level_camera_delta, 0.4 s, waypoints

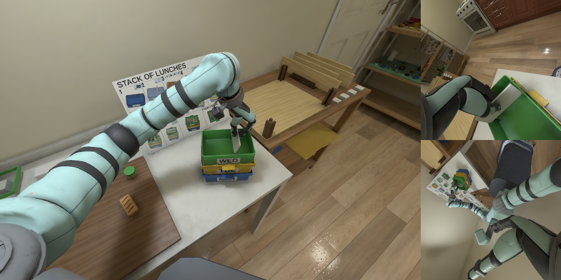R 457 -59 -127, -69 -41 59, -59 80 -12, 81, tips 13 -10 103, 18 89 104, 3 90 105. L 67 378 359, -23 97 2, -97 -23 -8, 0, tips 14 -33 104, 22 -43 105, 6 -45 105. Base. Head 16 42. Camera 571, -3 75 66, 100 4 0

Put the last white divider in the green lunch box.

R500500500 L503506500500500496500t503483493i496511495m499508496
